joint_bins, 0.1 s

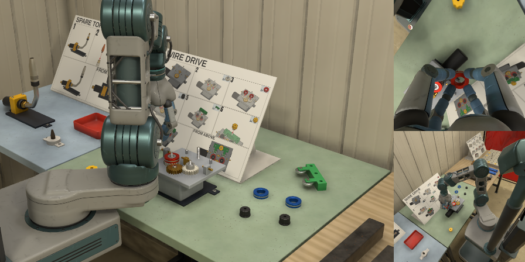R joints 36 -77 -2 123 0 58 36, 419 96 969, 1 0 -100, 100 8 1, 32, tips 0 -25 157, 27 0 157, 0 26 157, -24 0 157. Torso joints 574. Base. Camera -474 -1022 1631, 62 66 -42, 73 -68 -1

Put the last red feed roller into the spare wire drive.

138 131 122 133 128 129 116 27 128 128 128 128 128 128 128 128 128 128 128 128 128 128 128 128
